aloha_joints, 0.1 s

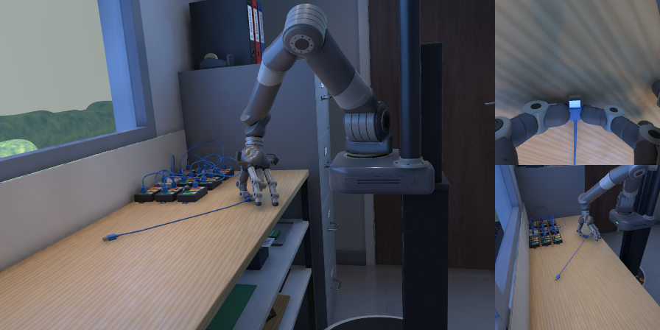R joints -70 45 -78 138 -82 -77 2, 427 104 7, 5 31 -95, -77 62 16, 10, tips 0 -21 157, 30 99 174, 0 13 160, -30 95 176. Torso joints 707. Base. Camera -11 1330 378, 33 -92 -19, -94 -32 -9
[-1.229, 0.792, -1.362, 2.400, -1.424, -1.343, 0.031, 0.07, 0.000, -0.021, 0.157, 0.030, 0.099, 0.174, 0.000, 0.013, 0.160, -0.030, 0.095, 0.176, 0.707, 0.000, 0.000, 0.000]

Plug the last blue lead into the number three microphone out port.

[-1.251, 0.797, -1.370, 2.415, -1.409, -1.321, 0.007, 0.06, 0.000, -0.022, 0.157, 0.030, 0.099, 0.175, 0.000, 0.014, 0.160, -0.030, 0.094, 0.176, 0.707, 0.000, 0.000, 0.000]
